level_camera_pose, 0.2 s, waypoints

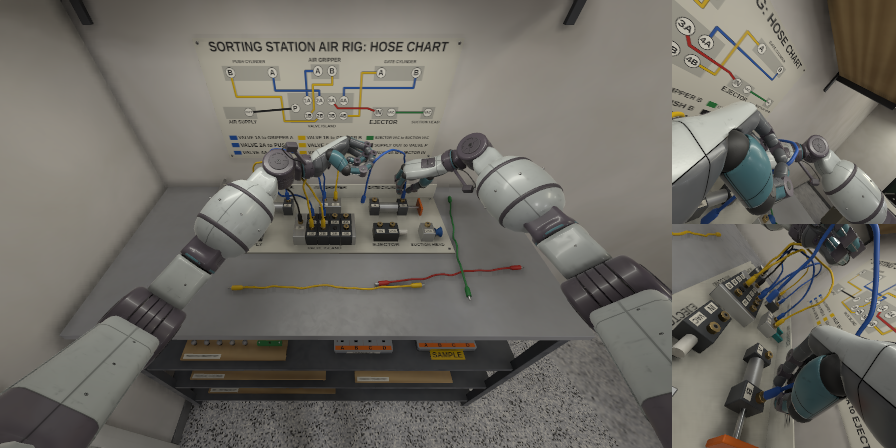R 241 566 740, -14 91 39, -97 -20 12, 3, tips 21 45 153, 34 73 155, 9 63 155. L 102 390 616, 92 20 -33, -37 21 -91, 0, tips 24 -48 134, 28 -66 136, 9 -56 79. Base. Head 0 45. Camera 666, 0 71 71, 100 0 0
R560641435486591539403480512003t500500500i500500500m500500500 L525598404592520467463521409000t500500500i500500500m500500500 B500500500 E500500

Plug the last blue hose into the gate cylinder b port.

R560641435487591539403480512000t502519494i498489496m499494495 L525598404592520467463521410000t504477486i505522484m500501500
